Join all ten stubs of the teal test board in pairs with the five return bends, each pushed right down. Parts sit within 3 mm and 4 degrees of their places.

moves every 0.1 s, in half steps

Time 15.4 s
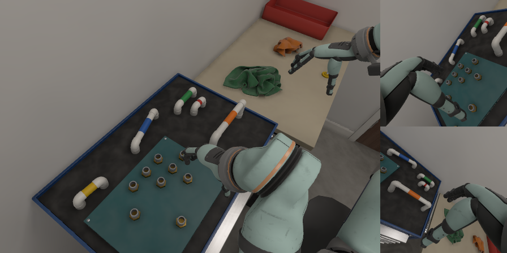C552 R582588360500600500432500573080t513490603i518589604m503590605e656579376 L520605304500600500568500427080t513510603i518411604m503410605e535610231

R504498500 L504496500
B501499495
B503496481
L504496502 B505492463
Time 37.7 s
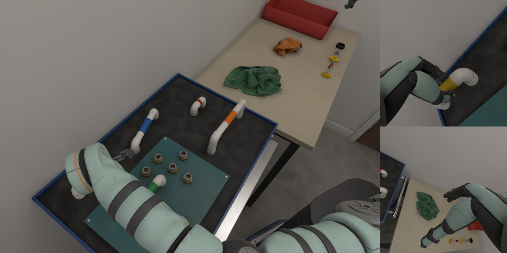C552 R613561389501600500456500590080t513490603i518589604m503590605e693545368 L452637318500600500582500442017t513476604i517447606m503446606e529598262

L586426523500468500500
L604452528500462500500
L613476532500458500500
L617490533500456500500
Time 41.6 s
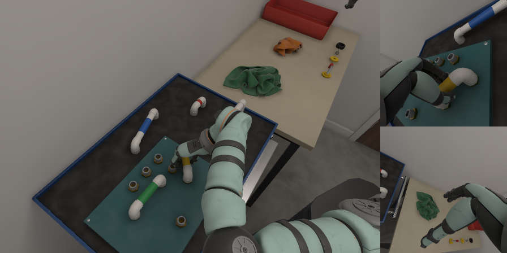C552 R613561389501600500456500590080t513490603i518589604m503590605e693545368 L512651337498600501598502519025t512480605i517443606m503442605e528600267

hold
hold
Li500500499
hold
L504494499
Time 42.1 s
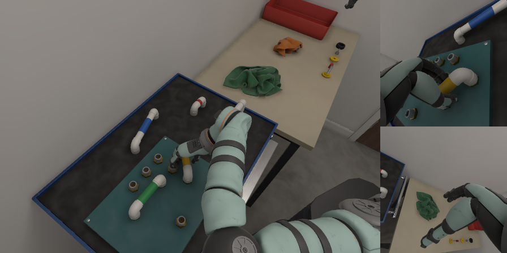C552 R613561389501600500456500590080t513490603i518589604m503590605e693545368 L512651337498600501598502519034t513484605i517438605m503437606e528600267

L504484499
L504472499
L503454505500502500500
L506440517500506500500
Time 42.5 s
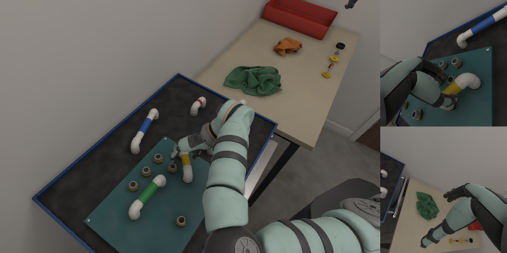C552 R613561389501600500456500590080t513490603i518589604m503590605e693545368 L512644338498600501598502518034t513484605i517438605m503437606e528599267

L513444542500516500500
L516456570500526500500
L519470594498534500500
L524482609498540500500
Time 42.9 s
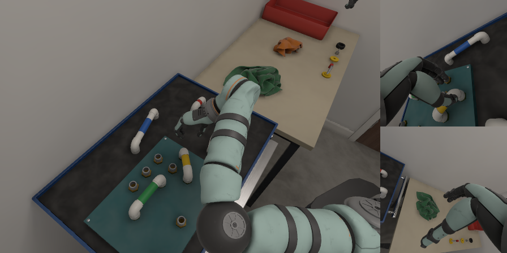C552 R613561389501600500457500590080t513490603i518589604m503590605e693545368 L514636352499600500600501501034t513484605i517438605m503437606e526602279

L526490615500542500500
L526494617502544500500
L528498617502544500500
L527502613502542500500
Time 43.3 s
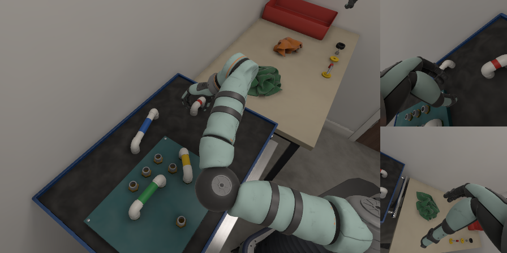C552 R613561389501600500456500590080t513490603i518589604m503590605e693545368 L520635381500600499594500465034t513484605i517438605m503437606e526611300

L524508605502540502500
L521516594502536502500
L518528576502528502500
L513534554502520502500
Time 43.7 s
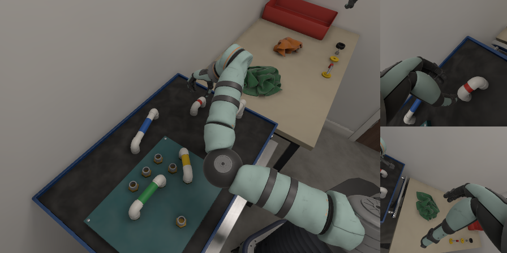C552 R613561390501600500456500590080t513490603i518589604m503590605e693545367 L523640400500600499583500444034t513484605i517438605m503437606e532618315

L508532529502512500500
L504524511502506500500
L502512502
hold
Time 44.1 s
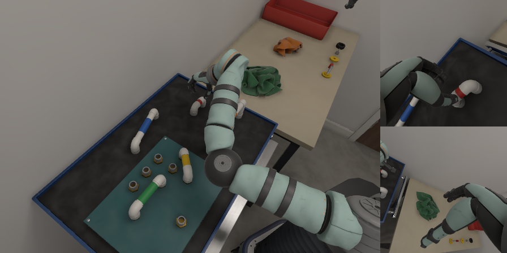C552 R613561389501600500456500590080t513490603i518589604m503590605e693545367 L523645403500600500580500440034t513484605i517438605m503437606e533622317

hold
L504496499
L504498499
L504506499
L504518497
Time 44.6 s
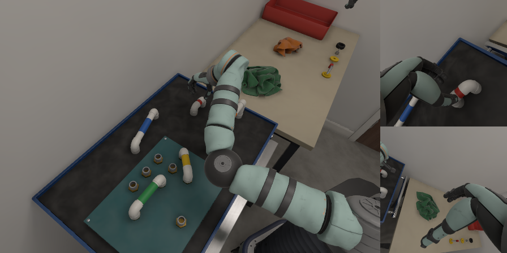C552 R613561389501600500457500590080t513490603i518589604m503590605e693545368 L524646403500600500580500440034t513484605i517438605m503437606e533623317

L504534497
L502542498
L502538498
L504526499
